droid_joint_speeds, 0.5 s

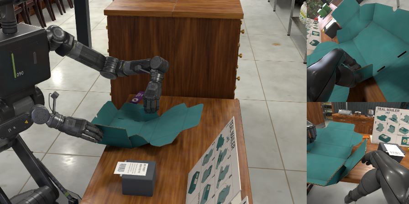R joints 33 40 -49 121 35 -49 59, 431 -28 99, 3 59 -81, 96 22 20, 96, tips 15 -12 123, 21 106 124, 4 106 125, -13 107 122, -27 101 104. L joints 41 41 -16 76 80 -95 -63, 489 328 70, -6 -1 -100, -27 96 0, 0, tips 16 -39 124, 21 -51 126, 5 -51 124, -13 -48 122, -27 -49 109. Torso joints 297. Base. Camera 1431 -1105 929, -48 76 -43, 84 53 0

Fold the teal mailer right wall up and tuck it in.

[0.00, 0.00, 0.00, 0.00, 0.00, 0.00, 0.00, 0.00, 0.000, 0.000, 0.000, 0.000, 0.000, 0.000, 0.000, 0.000, 0.000, 0.000, 0.000, 0.000, 0.000, 0.000, 0.000, -0.02, 0.01, 0.01, 0.02, 0.01, 0.00, 0.01, 1.00, 0.000, 0.000, 0.000, 0.000, 0.000, 0.000, -0.001, -0.002, 0.000, 0.000, 0.000, 0.000, 0.000, 0.000, 0.000, 0.000, 0.000, 0.000, 0.000]
